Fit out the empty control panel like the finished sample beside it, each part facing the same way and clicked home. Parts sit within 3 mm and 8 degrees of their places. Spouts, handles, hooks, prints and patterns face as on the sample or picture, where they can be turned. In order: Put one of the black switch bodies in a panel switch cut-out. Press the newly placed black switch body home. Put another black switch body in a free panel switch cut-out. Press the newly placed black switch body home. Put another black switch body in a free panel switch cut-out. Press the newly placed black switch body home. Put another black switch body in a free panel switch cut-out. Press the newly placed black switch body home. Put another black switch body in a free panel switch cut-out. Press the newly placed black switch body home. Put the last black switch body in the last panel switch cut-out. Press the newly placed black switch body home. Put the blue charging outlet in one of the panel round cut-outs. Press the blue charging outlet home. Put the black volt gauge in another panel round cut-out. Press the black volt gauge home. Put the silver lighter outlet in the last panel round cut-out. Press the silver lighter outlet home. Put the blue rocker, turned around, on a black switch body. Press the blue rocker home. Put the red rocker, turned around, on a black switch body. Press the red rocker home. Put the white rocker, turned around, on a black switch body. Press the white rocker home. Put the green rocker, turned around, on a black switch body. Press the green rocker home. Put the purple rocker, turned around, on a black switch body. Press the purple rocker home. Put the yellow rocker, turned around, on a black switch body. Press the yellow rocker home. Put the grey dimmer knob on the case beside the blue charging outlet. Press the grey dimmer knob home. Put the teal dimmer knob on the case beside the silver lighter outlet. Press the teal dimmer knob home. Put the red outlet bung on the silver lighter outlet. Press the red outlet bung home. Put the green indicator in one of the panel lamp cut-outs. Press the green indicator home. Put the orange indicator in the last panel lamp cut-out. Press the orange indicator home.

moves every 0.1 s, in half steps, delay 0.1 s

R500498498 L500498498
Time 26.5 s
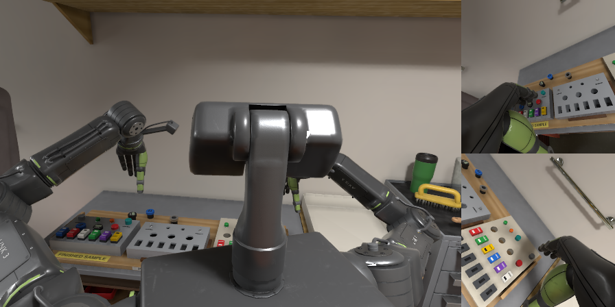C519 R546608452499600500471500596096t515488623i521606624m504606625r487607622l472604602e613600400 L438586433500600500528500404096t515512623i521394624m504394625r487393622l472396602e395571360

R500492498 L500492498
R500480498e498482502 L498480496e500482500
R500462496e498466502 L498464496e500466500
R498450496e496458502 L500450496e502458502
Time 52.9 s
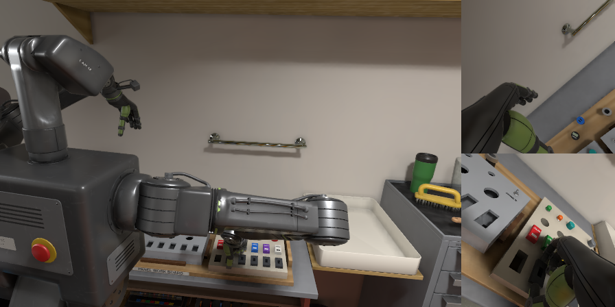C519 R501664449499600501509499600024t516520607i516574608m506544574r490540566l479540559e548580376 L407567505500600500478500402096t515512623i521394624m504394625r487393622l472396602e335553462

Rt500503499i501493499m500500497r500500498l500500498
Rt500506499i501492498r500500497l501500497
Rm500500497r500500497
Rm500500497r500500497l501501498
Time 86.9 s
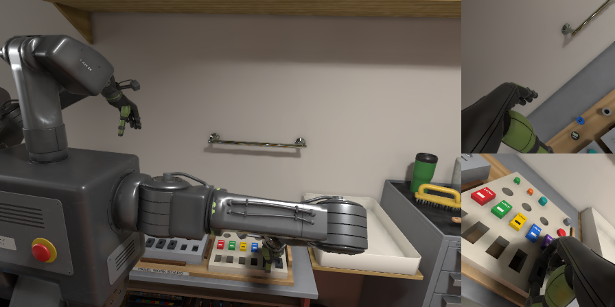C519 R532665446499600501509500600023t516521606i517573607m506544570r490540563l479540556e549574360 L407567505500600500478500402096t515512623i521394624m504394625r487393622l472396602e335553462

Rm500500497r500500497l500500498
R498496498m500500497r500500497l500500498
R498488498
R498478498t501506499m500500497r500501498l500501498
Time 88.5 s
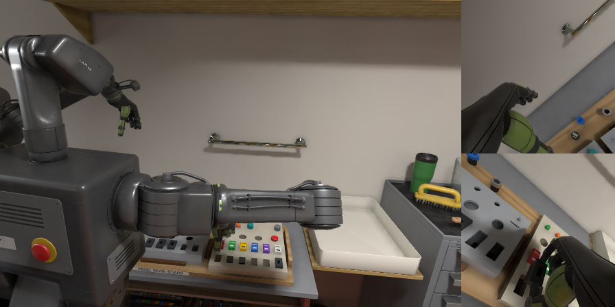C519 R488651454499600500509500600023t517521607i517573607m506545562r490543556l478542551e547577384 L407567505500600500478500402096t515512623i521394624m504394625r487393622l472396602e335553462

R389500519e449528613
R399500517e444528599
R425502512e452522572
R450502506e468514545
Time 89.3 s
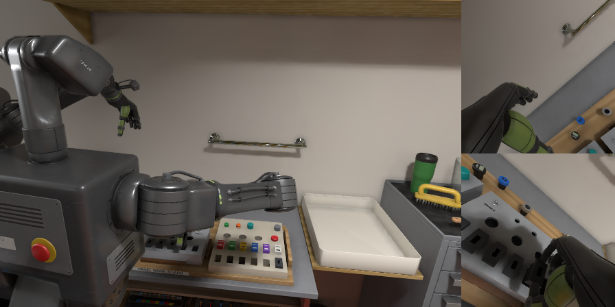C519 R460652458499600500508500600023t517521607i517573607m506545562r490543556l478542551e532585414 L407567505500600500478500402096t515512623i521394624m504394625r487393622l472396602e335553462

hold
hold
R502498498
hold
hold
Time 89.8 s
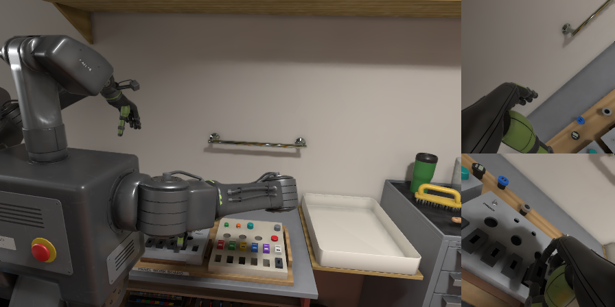C519 R461652458499600500508500600023t517521607i517573607m506545562r490543556l478542551e532584414 L407567505500600500478500402096t515512623i521394624m504394625r487393622l472396602e335553462

R500498498
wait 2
R500504498
R500510500
R500512500
R500510498
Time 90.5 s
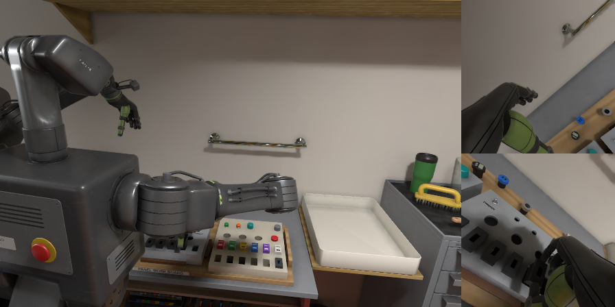C519 R461654458499600500508500600023t517521607i517573607m506545562r490543556l478542551e532585414 L407567505500600500478500402096t515512623i521394624m504394625r487393622l472396602e335553462

R500508498
R500508498
hold
hold
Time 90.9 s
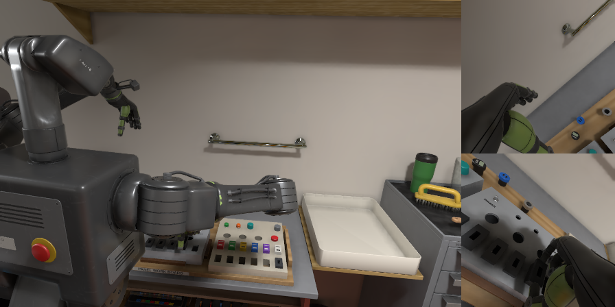C519 R461656458499600500508500600023t517521606i517573607m506545562r490543556l478542551e532587414 L407567505500600500478500402096t515512623i521394624m504394625r487393622l472396602e335553462

R500498498
hold
R500500498
R500508498
R500516498
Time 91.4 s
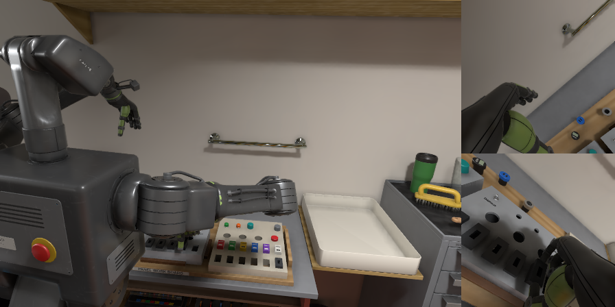C519 R461656458499600500508500600023t517521606i517573607m506545562r490543556l478542551e532587413 L407567505500600500478500402096t515512623i521394624m504394625r487393622l472396602e335553462

R500516498
R500514498
hold
R500500498
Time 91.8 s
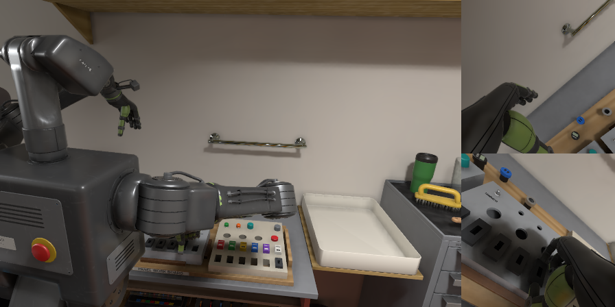C519 R461660458499600500508500600023t517521606i517573607m506545562r490543556l478542551e531589413 L407567505500600500478500402096t515512623i521394624m504394625r487393622l472396602e335553462

hold
hold
Rt500504499i500496499
Rt500499500i500499500
Rt500498500i500502500
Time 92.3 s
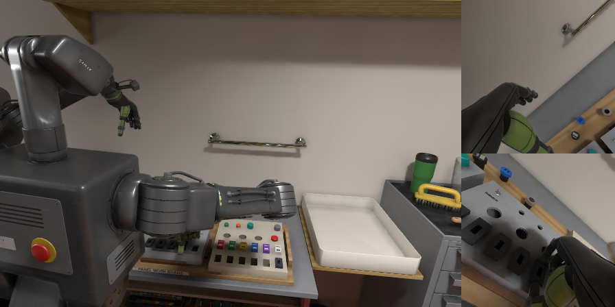C519 R461660458499600500508500600023t517521606i517573607m506545562r490543556l478542551e531589413 L407567505500600500478500402096t515512623i521394624m504394625r487393622l472396602e335553462

Rt499496500i500503500
hold
Rt500498500
Rm500499505r500498504l501498503
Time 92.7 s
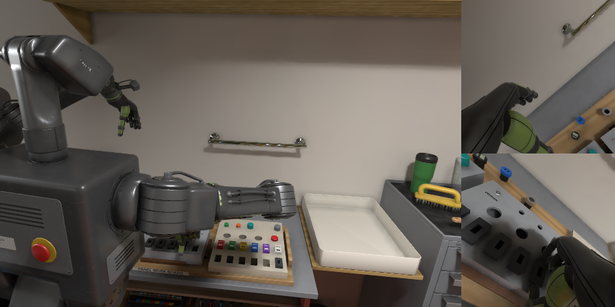C519 R461660458499600500508500600028t516517607i516576607m506545562r490543556l478542551e531589413 L407567505500600500478500402096t515512623i521394624m504394625r487393622l472396602e335553462

Ri500501500m500499506r500499504l500499503
R498490498m500500507r500498507l500498505
R500480498m500500506l500499503
R501478508m500500505r500500503l500500503e499482508
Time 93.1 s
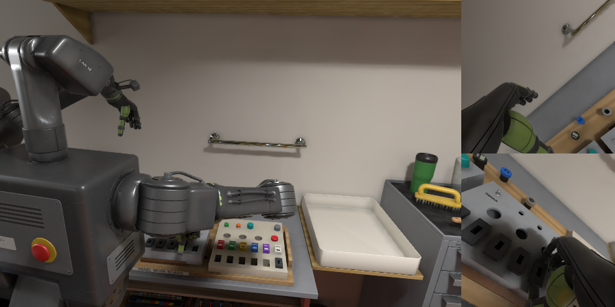C519 R461659458499600500508500600029t516517607i516577607m506544569r490541562l478540556e531589413 L407567505500600500478500402096t515512623i521394624m504394625r487393622l472396602e335553462

R502486526r500500502l501500502
R503496532m500500502r500500502
R502502524
R501508510r500500502l500500501
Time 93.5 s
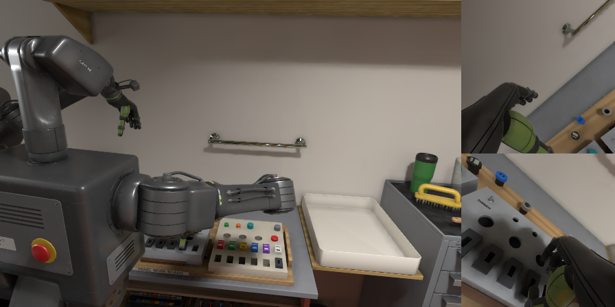C519 R462657464499600500508500600029t516517607i516577607m506544574r490540565l479540558e531586415 L407567505500600500478500402096t515512623i521394624m504394625r487393622l472396602e335553462

R500514500r500500501
R500518496
R502520496l501499501
R502524498t500499500
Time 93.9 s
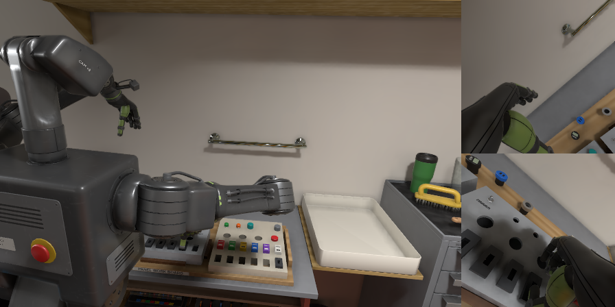C519 R461659465499600500508500600028t516518606i516577607m506544574r490540566l478540559e530587415 L407567504500600500478500402096t515512623i521394624m504394625r487393622l472396602e335553462

R502528498
R504528498
Rt502498501
R506528498
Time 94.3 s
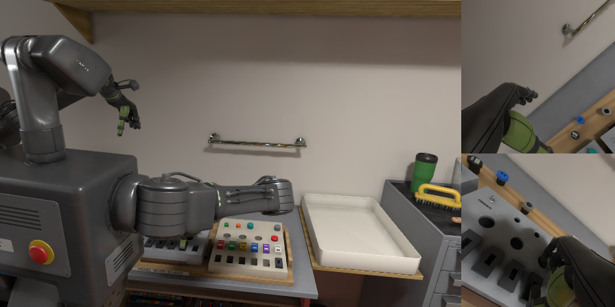C519 R461659464498600499508501600027t515518606i516577607m506544574r490540566l479539560e530587415 L407567504500600500478500402096t515512623i521394624m504394625r487393622l472396602e335553462

hold
Rt503497501
R504516498t503497502
R504496498
R517482493e513486487
R541476485t501497501e531476465
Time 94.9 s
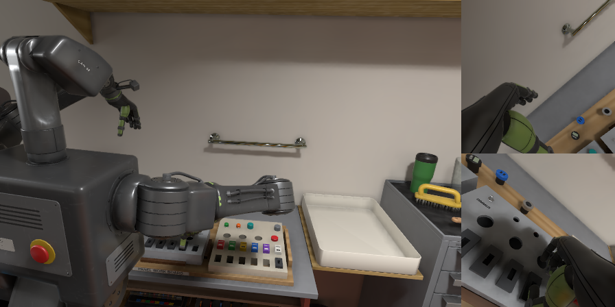C519 R462659465499600498508502600028t517517607i516577607m506544574r490540566l479539560e530587415 L407567505500600500478500402096t515512623i521394624m504394625r487393622l472396602e335553462

R568480476t499500499e547472440
R592490470t498501499e557472415
R606494469e554472401
R610496471e547472394
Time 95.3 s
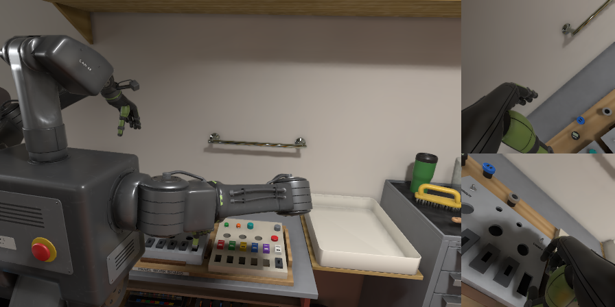C519 R476655461499600500508500600030t517516607i516577607m506544574r490540566l479539560e540581403 L407567505500600500478500402096t515512623i521394624m504394625r487393622l472396602e335553462

R610498473t500501500e537472394
R608498471
R608498469500502500500
R608496471
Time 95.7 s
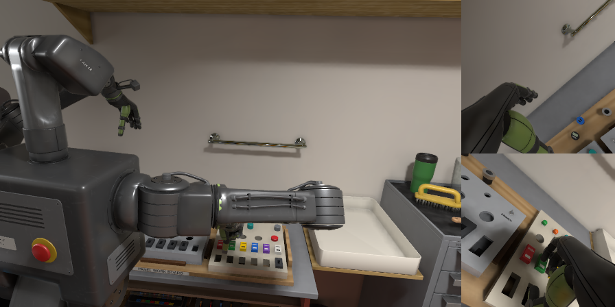C519 R500655455499600500508500600028t516517607i516577607m506544574r490540566l479539560e548576379 L407567505500600500478500402096t515512623i521394624m504394625r487393622l472396602e335553462

R608498471
R608498471
R602502471
R594506474
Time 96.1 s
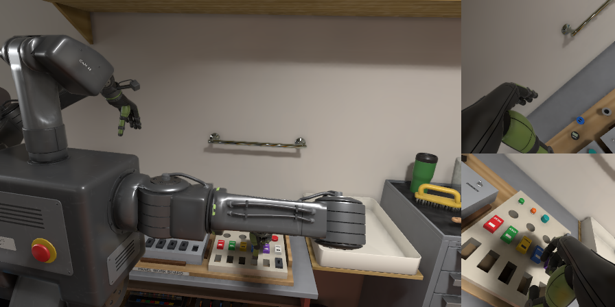C519 R525655450499600501509500600028t516517607i516577607m506544574r490540566l479539560e549573361 L407567505500600500478500402096t515512623i521394624m504394625r487393622l472396602e335553462

R574514478
R545522486
R519520492
hold
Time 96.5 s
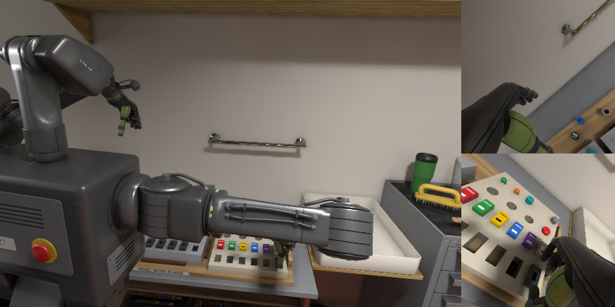C519 R541659446499600501509499600028t516517607i516577607m506544574r490540566l479539560e549572355 L407567505500600500478500402096t515512623i521394624m504394625r487393622l472396602e335553462

hold
hold
hold
hold
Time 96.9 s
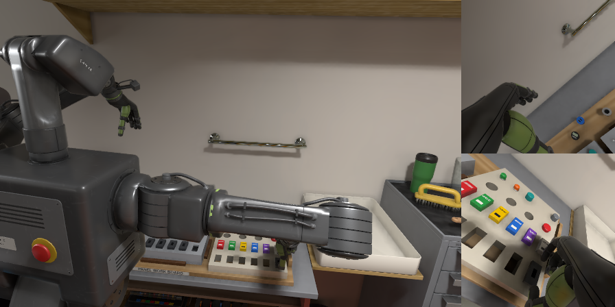C519 R542660445499600501509499600028t516517607i516577607m506544574r490540566l479539560e549572356 L407567505500600500478500402096t515512623i521394624m504394625r487393622l472396602e335553462

hold
hold
R496496498
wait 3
R498508498
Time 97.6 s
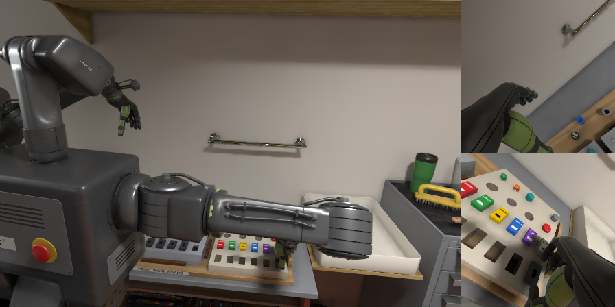C519 R542660445499600501509499600028t516517607i516577607m506544574r490540566l479539560e549572355 L407567505500600500478500402096t515512623i521394624m504394625r487393622l472396602e335553462

R498518498
R498522498
R498518498
R498508498
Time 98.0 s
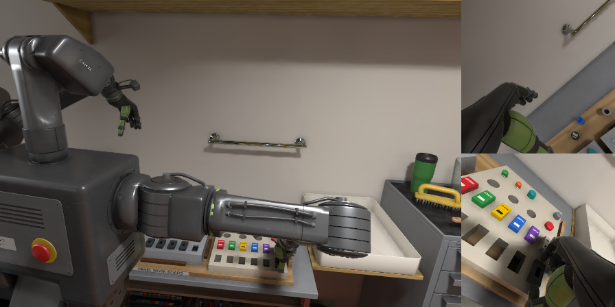C519 R542663445499600501509499600028t516517607i516577607m506544574r490540566l479539560e549573357 L407567505500600500478500402096t515512623i521394624m504394625r487393622l472396602e335553462

hold
R498500498
Ri499500500
Rt501505500i500495501
